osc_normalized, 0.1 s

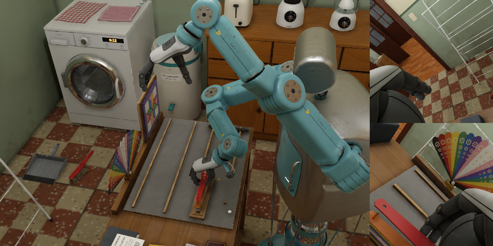R 427 -64 101, 3 -5 -100, 94 -34 4, 18, tips 15 29 124, 24 62 125, 7 62 125. L 534 51 636, 0 0 -100, -100 0 0, 96, tips 15 12 123, 21 -106 124, 4 -106 125. Base. Camera 574 945 1225, -7 -77 -63, -99 12 -4

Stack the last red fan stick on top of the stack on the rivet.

[0.004, 0.001, -0.014, 0.000, 0.000, 0.006, 0.93, 0.000, 0.000, 0.000, 0.000, 0.000, 0.000, 0.000, 0.000, 0.000, 0.000, 0.000, 0.000, 0.000, 0.000, 0.000, -1.00, 0.000, 0.000, 0.000, 0.000, 0.000, 0.000, 0.000, 0.000, 0.000, 0.000, 0.000, 0.000]
